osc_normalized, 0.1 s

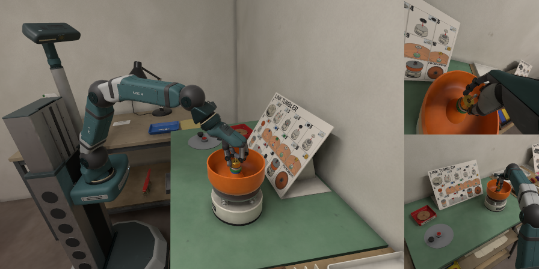R 634 -300 190, 7 9 -99, 78 -62 0, 2, tips 0 35 124, 29 60 125, 7 45 69. Camera 519 -873 575, 3 90 -44, 99 -7 -8

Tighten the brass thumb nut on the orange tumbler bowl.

[0.000, 0.000, 0.000, 0.000, 0.000, 0.000, 1.00, 0.000, 0.000, 0.000, 0.000, 0.000, 0.000, 0.000, 0.000, 0.000]
